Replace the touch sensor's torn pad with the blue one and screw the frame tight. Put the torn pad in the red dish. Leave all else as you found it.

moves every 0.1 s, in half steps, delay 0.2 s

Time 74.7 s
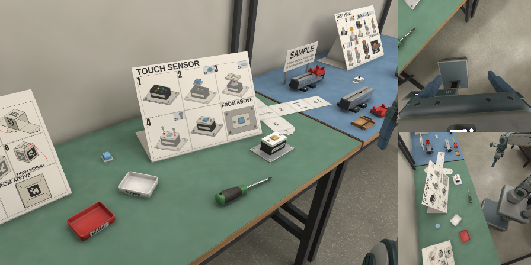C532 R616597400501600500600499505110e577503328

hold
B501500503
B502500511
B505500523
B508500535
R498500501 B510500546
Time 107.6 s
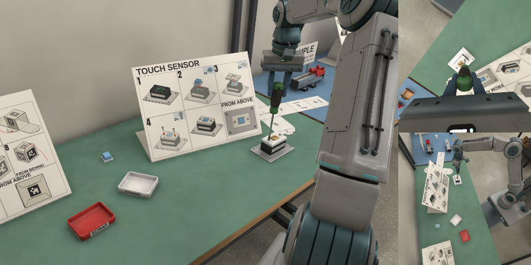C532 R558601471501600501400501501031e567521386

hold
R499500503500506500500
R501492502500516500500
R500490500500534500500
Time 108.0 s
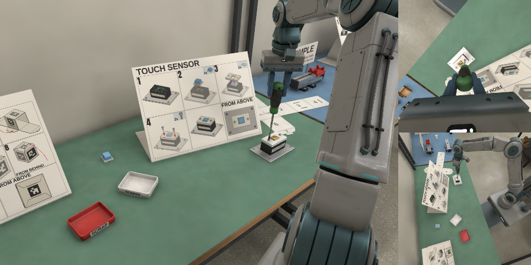C532 R558601471501600501400501499031e568521386

R500490500501554502500
R500496500500580500500e488498500
R503498501500602500500
R502498499499612498500
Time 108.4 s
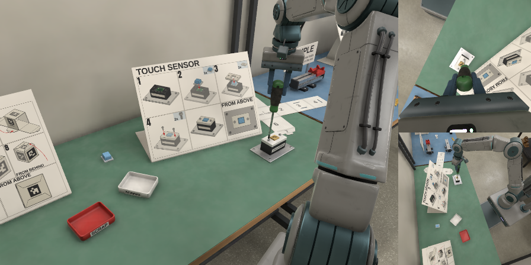C532 R558600471500600501404500528031e566520386

R499496498499612498500
R500498500499612498500
R502498499500614500500
R502498499500614500500
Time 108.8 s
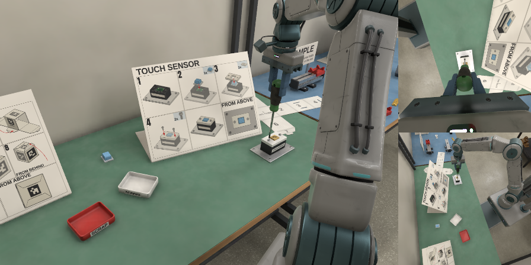C532 R558600471501600500451500587031e562519386

R502498499500614500500
R500498500498612501500
R500496500498612501500
R502498499499614498500
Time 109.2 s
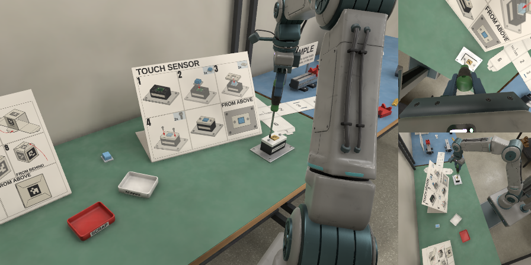C532 R559599471501600500529500596031e557519386

R503498501499614498500
R500498500500614500500
R500498500500614500500
R500498500500614500500e487498501
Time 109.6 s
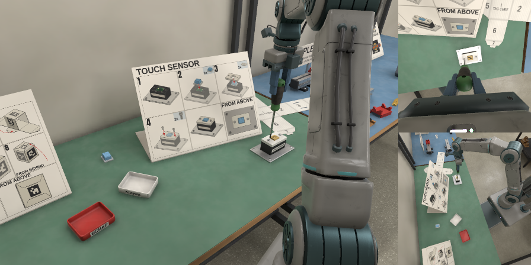C532 R559599471500600499589500545031e553519386

R502498499498612501500
R503498501498614501500
R500498500499614498500
R500496500499614498500
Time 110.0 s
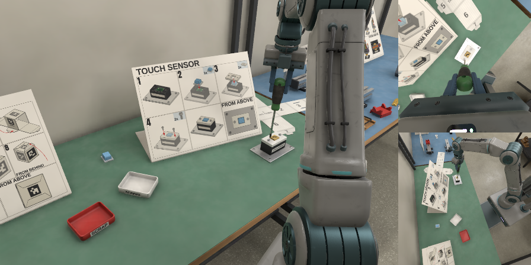C532 R559599471499600499595501468031e549518387

R502496499500612500500
R503498501500610500500
R500498500499602498500
R500498500499580498500
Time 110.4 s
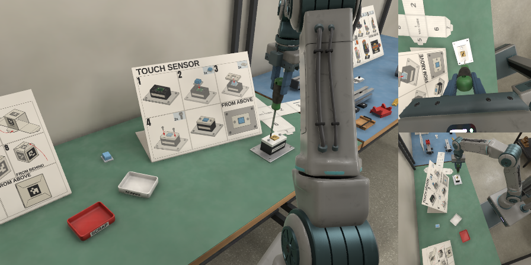C532 R559598471499600500542501409031e545518387

R502498499500554500500
R502500499500526500500
hold
R498500501500502500500
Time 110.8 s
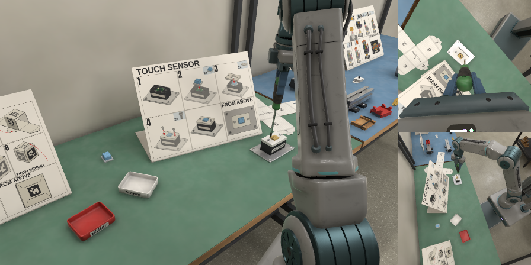C532 R559598471499600500493500400031e541519387

hold
hold
hold
R494506499500488500500
R490512499500480500500
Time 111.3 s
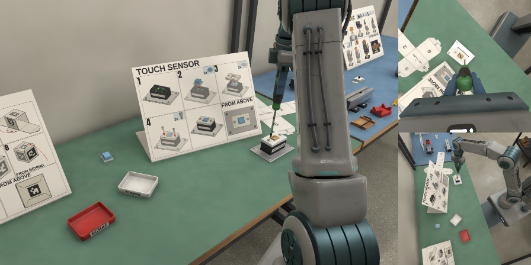C532 R559598471499600500491500400031e541519387

R491516501
R497514499500494500500
R500514500
R500512500500496500500
